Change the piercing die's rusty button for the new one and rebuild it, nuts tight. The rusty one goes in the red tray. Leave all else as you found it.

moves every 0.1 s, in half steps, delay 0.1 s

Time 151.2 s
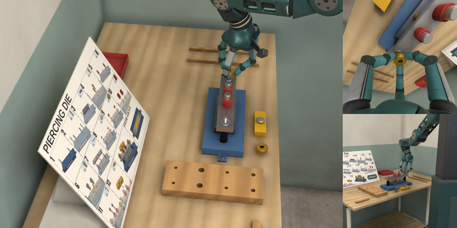C541 R541735563482598503403482515026t500480651i519511651m481511651e590654536

R498502497498624501500i482491491m520492490
R496502498498624501500i482491491m520492490
R494502499498626501500t500512495i482491491m520492490
R496502501498626501500i481491491m520492490
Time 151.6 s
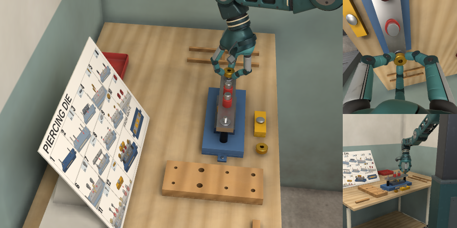C541 R541735563491598516450482585026t500480651i519511651m481511651e593657537

R497502502498626501500i481491491m520492490
R497502502500626503500i481491491m520492490
R497502502500628503500i481491491m520492490
R500502503500628503500i481491491m520492490
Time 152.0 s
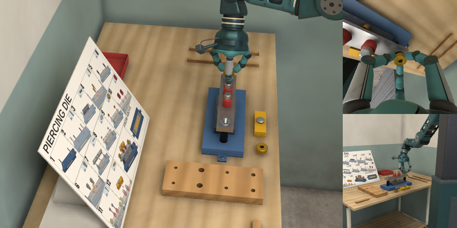C541 R541735563507598517535482592026t500480651i519511651m481511651e600665535

R501502504501626502500i481491490m520492490
R501502504500626500500t500506498i490495496m511496496
R502502503500626500500t500501500i499500500m500500501
R504502502501572502500t500499500i501500500m499500500
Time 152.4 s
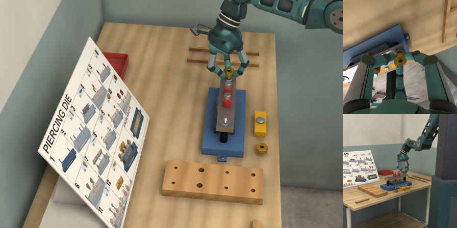C541 R540735563517598505594482530027t500479651i519511651m481511652e604670532

R504502499501478502500t500499500i501501500m499501500
R504500499501406502500t500498499i501501499m498501499
R503498500501378502500t500499499i502501499m497501499
R501500502500374500500t500494499i505503500m494503500
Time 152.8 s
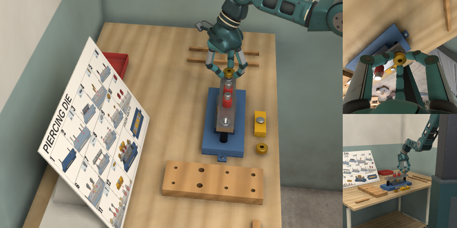C541 R541735563515598509585483549032t500476652i521512651m479512652e603669533

R501498502500376500500t500492500i505503501m494503501
R501498502500376500500t500493501
R503498500500376500500t500497501i503501501
R502498499500374500500t500500501
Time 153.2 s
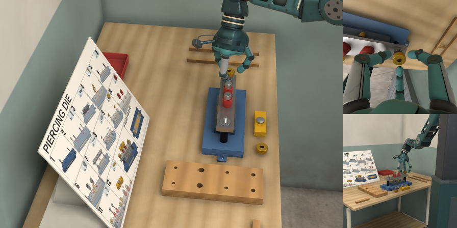C541 R541735564502598518515482597045t500468652i526515652m474515652e597661537

R500500500500376500500
R500500500499376498500
R501498502499376498500
R501498502500374500500
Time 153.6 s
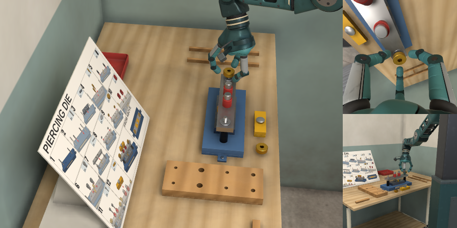C541 R541735564486598511426482565046t500468653i527516652m473515652e591654538

R500500500500374500500
R502500499502376499500
R500500500502376499500
R500500500502376499500
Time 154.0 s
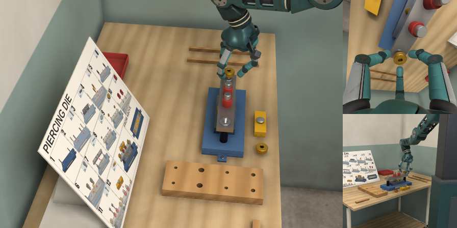C541 R541735564482598498402482493046t500468653i527516652m473515652e591657534

R498500501501376502500
R498500501501376502500
R498500501503376500500
R497502500502376499500
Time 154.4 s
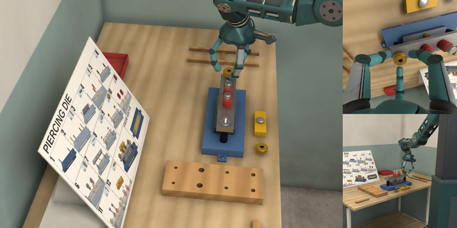C541 R541734564490598485444482419046t500468653i527516652m473515652e597665530

R499504498500374500500
R499504498500374500500t500506500i496497500m504497500
R499504498501376502500t500511500i491495500m509495500
R499502498501404502500t500512500i490494500m510494500
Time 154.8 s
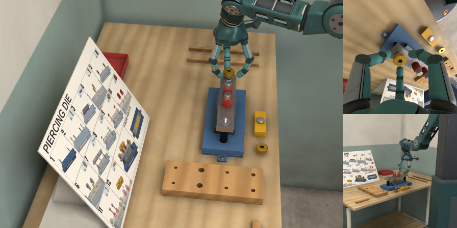C541 R541735563506598483528482406041t500471653i525515652m475514652e602670528

R500502500501450502500t500503499i497498499m503498499
Rt500506497i492495496m508496496
Rt500512493i485491491m515491491
Rt500515493i482489490m519489490
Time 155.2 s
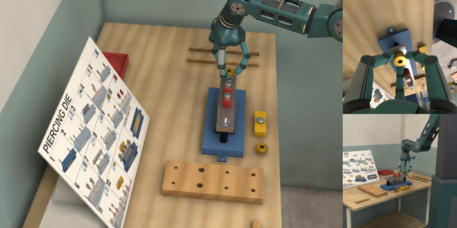C541 R541735563510599486557483420028t500478652i519511652m481511652e604671528

R502498499500526500500m518490490
R504498499500574500500t500509497i489493495m511493495
R504498499498610501500
R504498499500624500500t500511495i487493493m513492493
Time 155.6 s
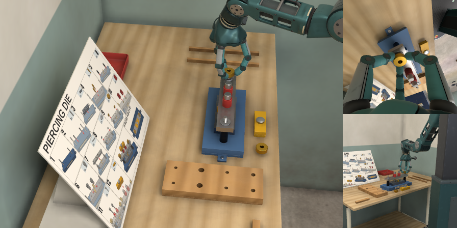C541 R541736564502598483517483403027t500478652i519511651m481511652e602670528

R503498498499626498500t500513494i485491492m516491491
R502498496499626498500t500514494i483490491m518489490
R502498496499624498500
R502498496499624498500
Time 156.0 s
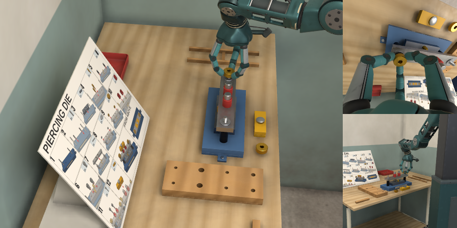C541 R541736564489598486444482419026t500479652i519511651m481511651e596663530

R502498496499624498500
R499498496499624498500
R499498496500624500500
R499498496498624501500
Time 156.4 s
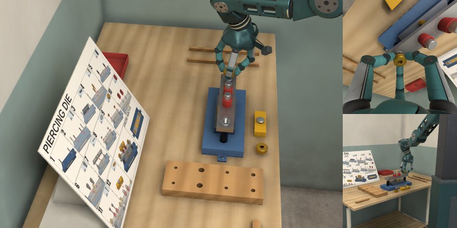C541 R541736563483598499402483493026t500479652i519511651m481511651e590655535

R498498497498626501500
R498498497498626501500
R497498500498624501500
R497498500498624501500
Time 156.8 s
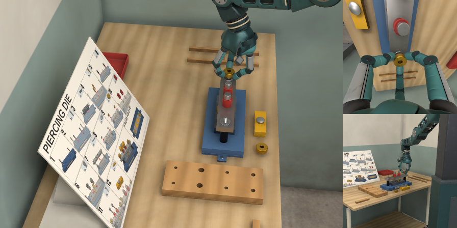C541 R541736563488598513433482572026t500479651i519511651m481511651e591655538

R497498500500624500500
R497498500500626500500
R498498501500626503500
R498498501500624503500
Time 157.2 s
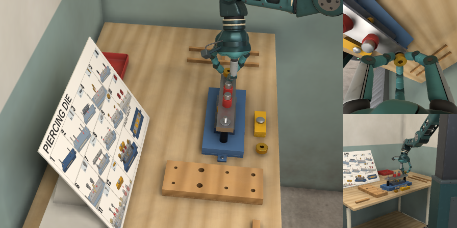C541 R541736563503598517515482597026t500479651i519511651m481511651e598663536

R500498503501624502500
R500500503500626500500
R501500502500626500500t500506497i491495496m509494495
R502500503500624500500t500500499i499500500m501500500
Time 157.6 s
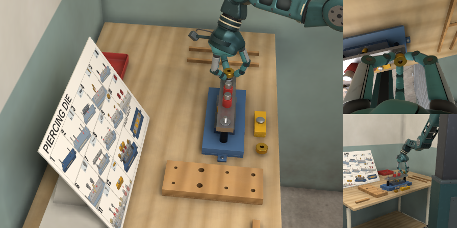C541 R541736563515598508585483550026t500479651i519511651m481511651e604669533

R503498500t500499500i501500500m499500500
R504498499503476500500t500499500i501501500m499501500
R504498499503404500500t500498500i501501500m499501500
R503498500502378499500t500498500i502501500m498501500
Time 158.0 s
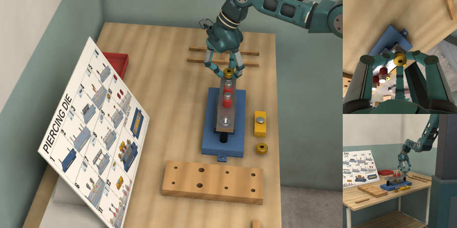C541 R541735563516599505594483529031t500476652i520512652m480512652e604670532

R503498500499374498500t500493500i506503500m494503500
R503498500499374498500t500492500m494503500
R502498499500376500500i505503500
R502498499500376500500t500498500
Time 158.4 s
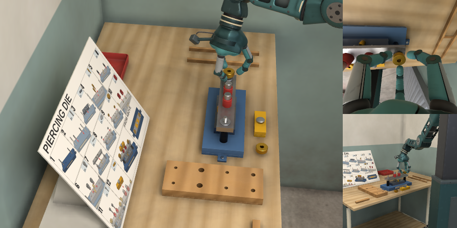C541 R541735564504598518525482595045t500468652i526515652m474515652e599663536

R502498499499376498500
R503500500499376498500
R503500500499374498500
R500500500500376500500m499500500
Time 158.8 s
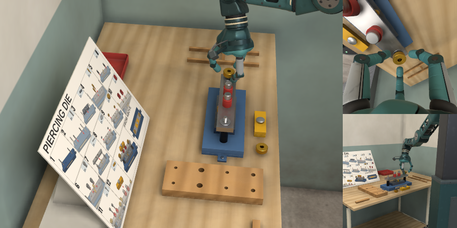C541 R541735564491598515451482585047t500468652i528516652m473515652e592655538

R500498500500376500500
R500498500500376500500
R501498502502376499500
R501500502502374499500
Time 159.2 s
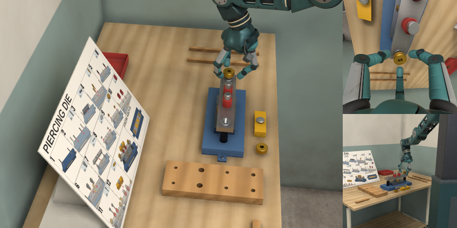C541 R541735564482598502403482516047t500468652i528516652m473516652e590655536

R500500500502374499500
R498502501502376499500
R498502501500376500500
R497500500500374500500
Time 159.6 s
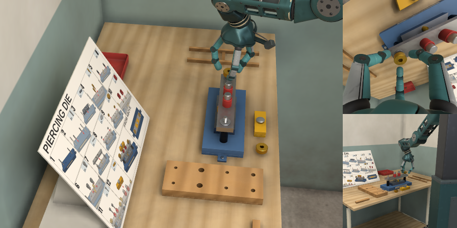C541 R541735564488598486435482426047t500468652i528516652m473516652e595662531

R499500498501374502500
R499502498501376502500
R499504498501376502500t500504500i496498500m504498500
R498504497501376502500t500510500i491495500m509495500
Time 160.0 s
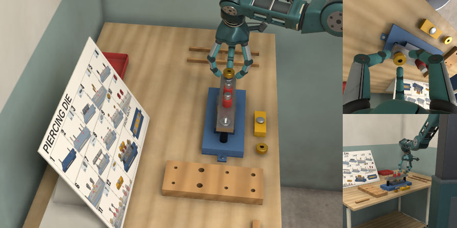C541 R541735564501598482506482402047t500468652i528516652m473516652e601669528

R499504498503402500500t500511500i491495500m510494500
R501502502503450500500t500505500i496498500m504498500
R501500502t500503499i496498498m504498498
Rt500508496i489494494m511494494
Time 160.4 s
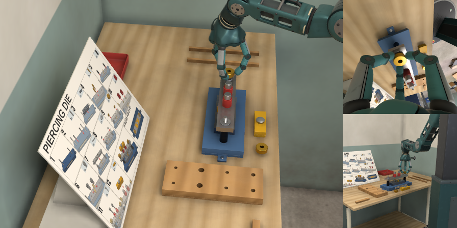C541 R541736564510599487557483420030t500476652i520512652m480512653e604671528

Rt500511494i485491492m516491491
R502500499498528501500t500511495
R502498499498574501500t500512495i485491493m517490492
R504498499499610498500t500513495
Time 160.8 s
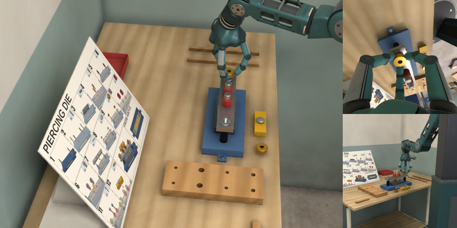C541 R541736563506598484537483409027t500478651i518510651m481511651e603671528

R503498498499624498500t500514494i484491492m518490491
R503500498500626500500i483490491m519489490
R503498498500624500500t500514494
R503498498499624498500
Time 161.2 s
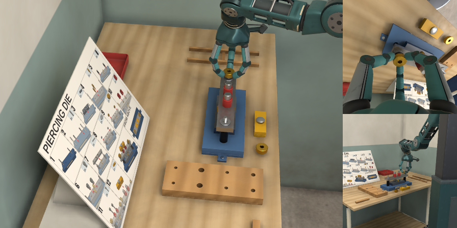C541 R541736563490598485453482413026t500478651i518510651m481511652e598666529

R500500497499626498500
R500500497499624498500
R500498497499624498500
R500498497499624498500
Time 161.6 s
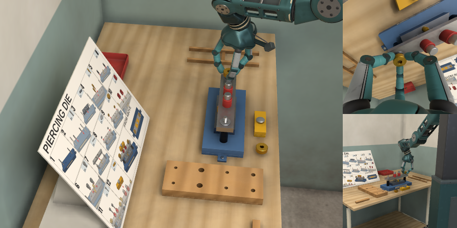C541 R541736563483598495406482472026t500478651i518510651m481511652e591657534

R500498497498624501500
R500498497498624501500
R499498498498624501500
R499500498500624500500
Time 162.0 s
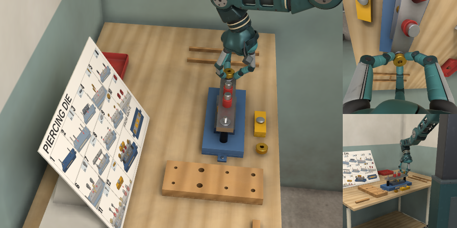C541 R541736563485598510419482556026t500479651i518510651m481511652e590654538

R499500498500626500500
R497500500498626501500m519488489
R498500501498626501500
R498500501498624501500
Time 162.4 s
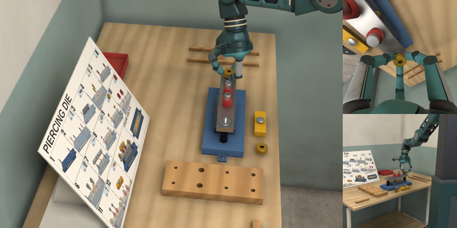C541 R541736563499598518493482598026t500479651i518511651m481511652e596660537

R498500501501624502500
R498500501501624502500
R501500502501626502500
R501500502501626502500t500506497i491495496m510494495
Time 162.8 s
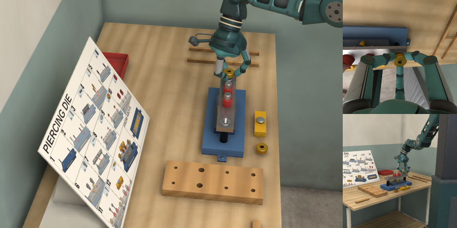C541 R541736563513598512572483567026t500479651i518511651m481511652e603668534

R501500502500624500500t500499500i499500500m500500501
R501498502500570500500i501500500m499500500
R503498500503476500500t500499500i501500500m499501500
R504498499503404500500t500498500i501500499m498501499
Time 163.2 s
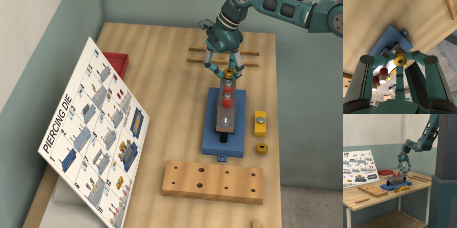C541 R541736563517599501598483512030t500477651i520512652m480512652e605670532

R503496500503378500500t500498500i502501500m497501500
R501498502500376500500t500493500i507504500m494504500
R501498502500374500500t500492500
R503498500500374500500t500495500m496503500
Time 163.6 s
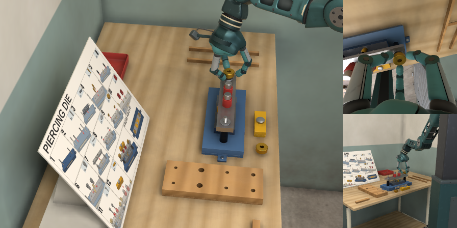C541 R541735563510598515556483581040t500471652i524514652m476514652e600665536

R503498500500376500500t500499501
R502500499499376498500i501500501
R502500499499376498500
R500500500500374500500
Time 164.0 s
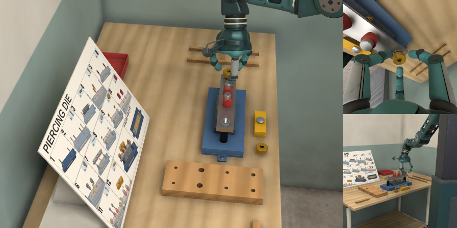C541 R541735564495598517471482594047t500468653i528516652m473516652e593657538

R501498502500376500500
R501498502502376499500
R503498500502376499500
R500500500502376499500
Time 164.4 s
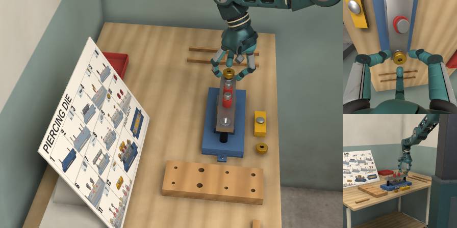C541 R541735564483598506409482536047t500469653i528516653m473516652e590654537

R500500500500376500500
R498500501500374500500
R500500503502376499500
R498500501503374500500
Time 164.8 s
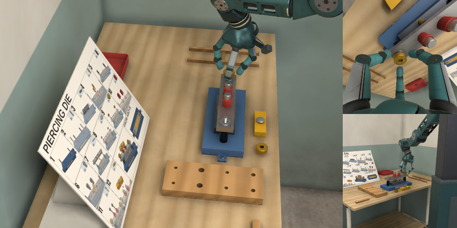C541 R541735564486598489420482443047t500469653i528516653m473516652e593660532

R497500500501376502500
R499502498500376500500
R499502498502376499500
R498504497501376502500t500506500i494497500m504498501
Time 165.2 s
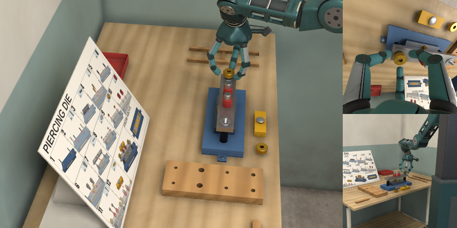C541 R541735564497598482484482403047t500469653i528516653m473516652e600668529

R498504497501374502500t500512500i490494500m509495501
R499504498501402502500t500512500i489494500m510494500
R501502502501450502500t500504499i495497498m505497498
Rt500507496i491495495m508495495
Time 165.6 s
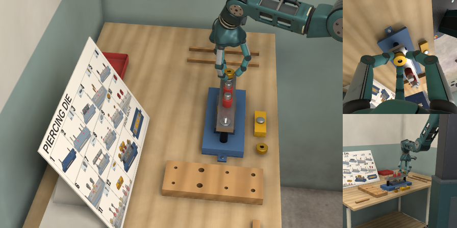C541 R541736564510599486557483419029t500477654i520511653m480512653e604671528

Rt500512493i485491490m515491491
Rt500515493i483490490m518490490
hold
hold
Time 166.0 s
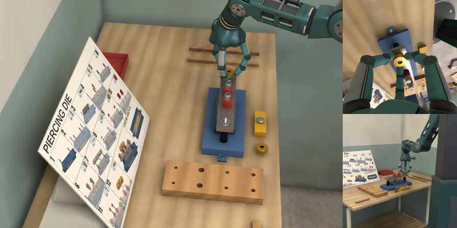C541 R541736564510599486557483420026t500478652i518510651m481511651e604672528

R500496497
hold
hold
R502496499499548498500
R503496498499598498500
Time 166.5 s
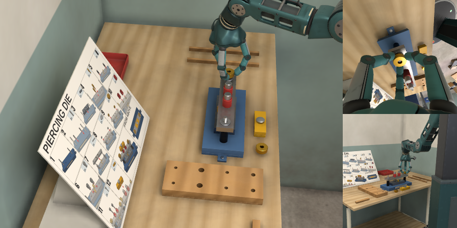C541 R541736564508598485548483414026t500478652i518510651m481511651e604671528

R503496498500624500500
R503496498500626500500
R503496498500628500500
R502496496499626498500
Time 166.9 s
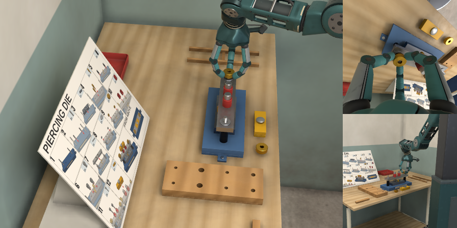C541 R541736563491598485454482413026t500478652i518510651m481511651e598667529

R502496496499626498500
R500496497499626498500
R500496497499626498500
R500496497499626498500
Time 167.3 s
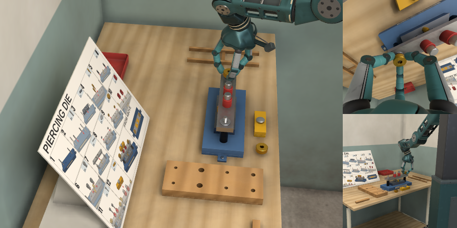C541 R541736563483598495406482472026t500478652i518510651m481511651e592658533

R500496497497624500500t500514493m516489490
R500496497498624501500m516489490
R500496497498626501500m516489490
R499496498500626500500m517489491
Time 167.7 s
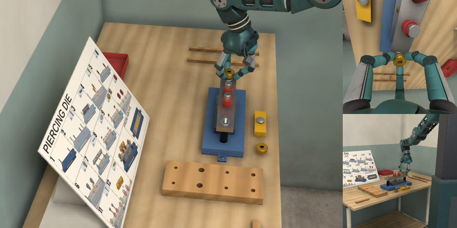C541 R541736563485598510419482556026t500479651i518510651m481511651e590654537

R499496498498626501500m517488491
R499496498498624501500m517488491
R500496500498624501500m517488490
R500496500500624500500t500513494m517488490
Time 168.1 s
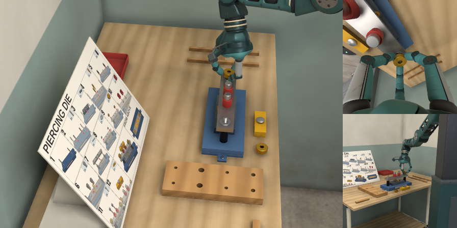C541 R541736563499598517492482598026t500479651i518510651m481511652e595659537

R500496500501626502500m517488490
R500496500501626502500m516488490
R501496502500626503500m517488490
R501496502501624502500t500510496i487492494m513491494
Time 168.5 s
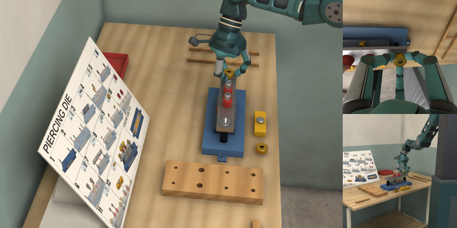C541 R541736563513598511572483567026t500479651i518511651m481511651e602667534

R503496500501624502500t500503499i496497498m504497498
R503496500503610500500t500499500i501500500m499500500
R502496499503528500500m499501500
R502496499503436500500t500499500i501501500m498501500
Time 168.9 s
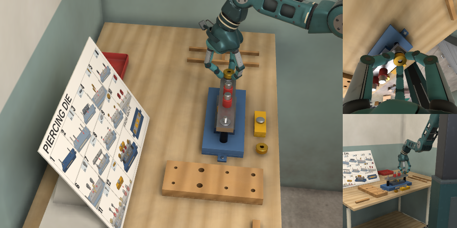C541 R541736563517599501598483512030t500477652i521512652m480512652e605671531

R504496502502384499500t500498499i501500499m498501500
R502498503500374500500t500495499i505503499m495503500
R501498502500374500500t500493500i506503500m494503500
R503500500500376500500t500494501
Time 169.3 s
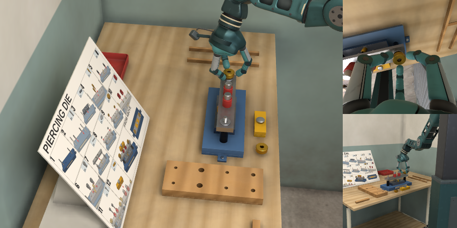C541 R541735564508598516546482587042t500470652i525515652m475515652e601666535

R502498499500376500500t500497501i503502501
R502498499500376500500m498501501
R503498500500374500500
R503500500499376498500
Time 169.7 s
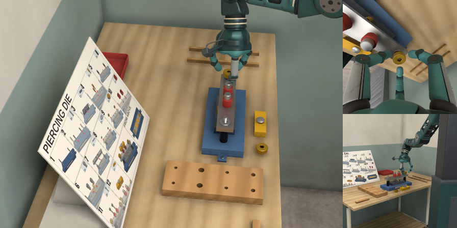C541 R541735564494598517471482594047t500468652i527516652m473516653e595659538

R500500500499376498500
R500498500500376500500
R501498502502376499500
R501500502502376499500
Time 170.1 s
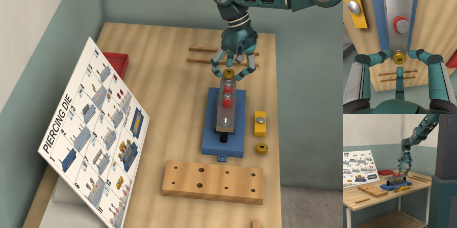C541 R541735564483598506409482537047t500468652i527516652m472516653e590654537

R500500500502374499500
R500500500500374500500
R498500501500376500500
R498500501502376499500
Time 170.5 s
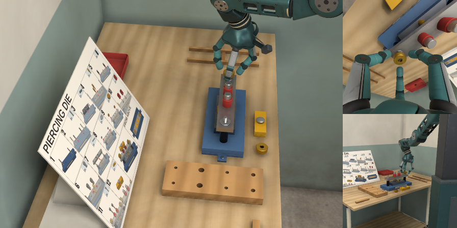C541 R541735564484598491414482452047t500468652i527516652m472516653e593659533

R500502500503376500500
R497500500501376502500
R499502498500376500500
R499502498500376500500t500502500i498499500m503498500
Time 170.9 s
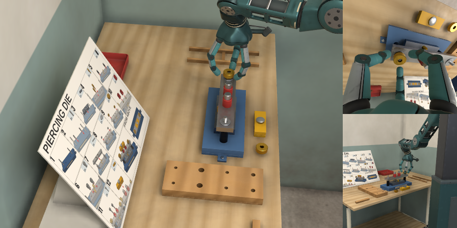C541 R541735563500598482495482402047t500468652i527516652m472516653e599667529

R499506498501376502500t500508500i493496500m508495500
R498504497501382502500t500512500i490494500m511494500
R499502498501424502500t500506500i495497500m504497499
Rt500504498i495497497m506496497
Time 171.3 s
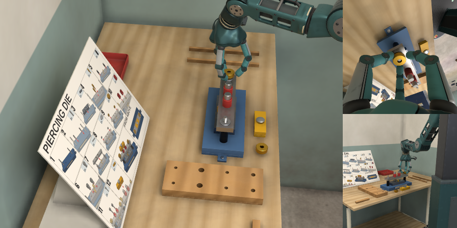C541 R541736563510599486557483420030t500476653i520512653m480511653e604671528

Rt500508495i489494494m512493493
Rt500514493i482490490m519489490
R500498500500508500500t500518491i479488488m522487487
R502498499500550500500t500525487i471483480m530483479
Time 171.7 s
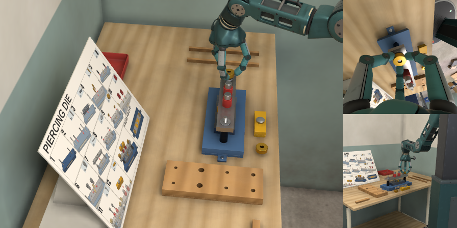C541 R541736563510598486556483419026t500477651i518510651m482510651e604672528

R503498500500594500500t500526485i470483478m531482477
R503498500500620500500
R503498498499626498500t500526486
R503498498499626498500m531481477
